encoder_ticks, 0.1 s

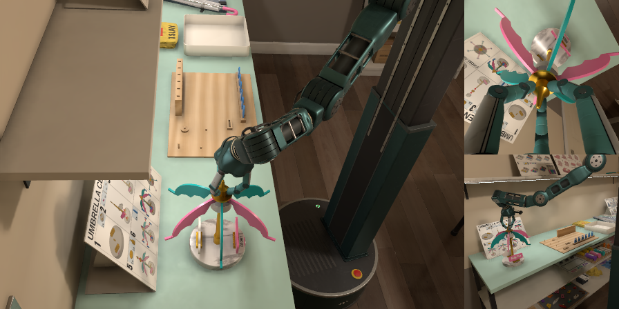R joints -32 54 49 -46 -113 -69, 601 216 280, 20 -5 -98, 0 100 -5, 23, tips 0 -20 152, 17 10 151, -16 9 152. Torso joints 833. Base. Camera 881 903 1183, -27 -64 -72, -94 32 7
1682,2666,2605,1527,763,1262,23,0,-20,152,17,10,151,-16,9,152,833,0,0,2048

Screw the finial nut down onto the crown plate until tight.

1682,2662,2616,1525,760,1257,8,0,-14,149,11,6,149,-10,5,149,833,0,0,2048
